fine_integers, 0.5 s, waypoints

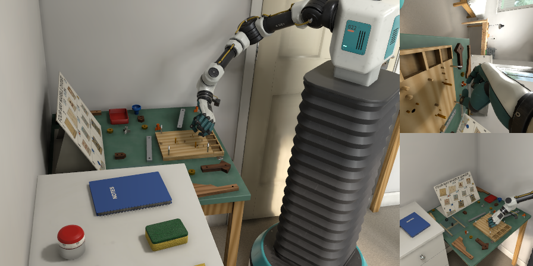R 374 -445 83, 68 -17 -71, 24 97 0, 7, tips 18 32 106, 18 63 108, 7 43 74, -10 41 66, -22 39 59. Base. Camera 1648 499 978, -71 -51 -49, -61 79 6
37378,-44548,8274,2833,23468,-1172,650,1761,3155,10621,1779,6271,10752,650,4339,7394,-974,4069,6571,-2176,3938,5907,0,0,0

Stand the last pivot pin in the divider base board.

37446,-44564,8815,2832,23466,-1176,637,1759,3163,10620,1773,6240,10747,647,4351,7417,-975,4071,6587,-2159,3939,5911,-6,4,-1
